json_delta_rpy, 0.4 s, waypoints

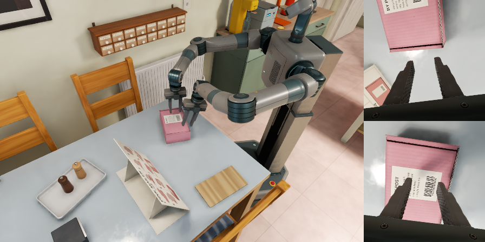R 673 -50 133, 0 0 -100, -100 -10 0, 49. L 620 113 168, 26 3 -97, -96 -10 -26, 40. Base. Camera 792 1028 1100, -11 -71 -70, -99 13 2

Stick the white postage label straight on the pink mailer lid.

{"right": {"position": {"x": 8.5, "y": -90.5, "z": 57.9}, "rotation": {"roll": 0.3, "pitch": 0.2, "yaw": 0.0}, "grip": 0.50}, "left": {"position": {"x": -1.5, "y": -0.2, "z": 1.3}, "rotation": {"roll": 0.3, "pitch": 0.0, "yaw": 0.1}}, "base": {"forward": -0.6, "left": 0.4, "turn_left": 0.0}}
